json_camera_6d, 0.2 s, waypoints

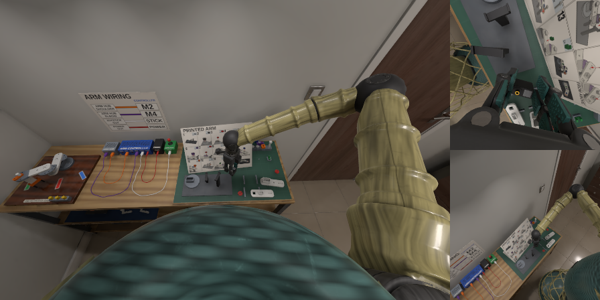R 34 99 841, 1 62 79, 55 -66 51, 39. Head 4 52. Camera 880, 0 -61 -79
{"arm": {"position": [0.034, 0.099, 0.841], "rotation": [-0.836, -0.429, 0.342, 0.549, -0.660, 0.513], "gripper": 0.039}, "head": [0.067, 0.916]}

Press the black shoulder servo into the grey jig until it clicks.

{"arm": {"position": [0.020, 0.091, 0.827], "rotation": [-0.915, -0.309, 0.259, 0.402, -0.726, 0.558], "gripper": 0.029}, "head": [0.069, 0.915]}
